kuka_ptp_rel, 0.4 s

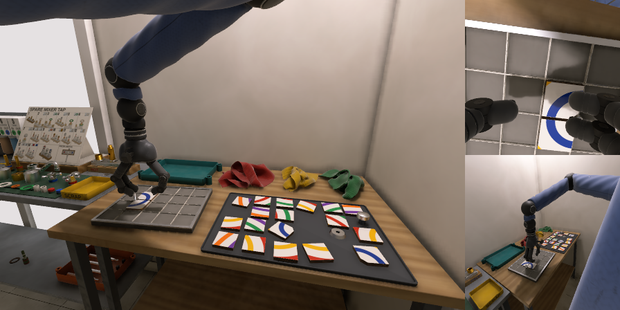R joints 107 19 -111 122 -69 6 71, 584 20 73, 0 0 -100, -50 87 0, 51, tips 0 -37 161, 15 36 162, -15 36 162. Torso joints 633. Base. Camera 225 -571 390, 79 54 -29, 56 -83 -1

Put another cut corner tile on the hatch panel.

PTP_REL {A1 2.67, A2 9.94, A3 -4.40, A4 0.54, A5 0.74, A6 0.35, A7 -22.29}
GRIP(51.1)
